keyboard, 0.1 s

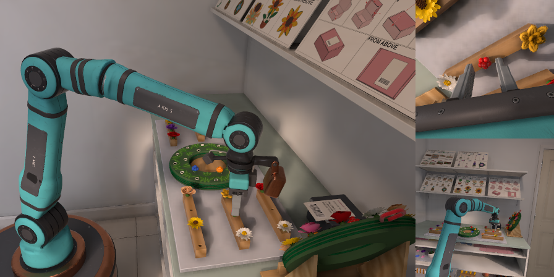R 101 584 735, 0 100 0, 9 0 100, 37. Base. Camera 1499, 2 46 89, 100 -4 0

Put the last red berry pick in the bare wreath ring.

> f3
